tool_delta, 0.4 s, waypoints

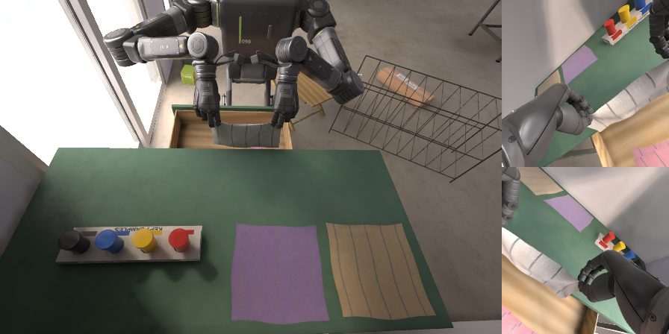R -84 577 557, 2 100 -1, 9 -1 -100, 0, tips 16 40 122, 24 53 124, 6 52 123, -10 43 56, -22 42 51. L 118 575 562, -1 100 -1, 4 1 100, 0, tips 16 -40 123, 24 -52 125, 6 -51 124, -10 -43 56, -22 -42 51. Base. Camera 1529, 5 83 55, 100 -6 0

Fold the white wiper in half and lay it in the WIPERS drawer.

R501486552500500499500t500508497i499495498m500498499r500500500l500500500 L500514552500500500500t501491497i498506498m500504498r500500500l500500500 B500500500
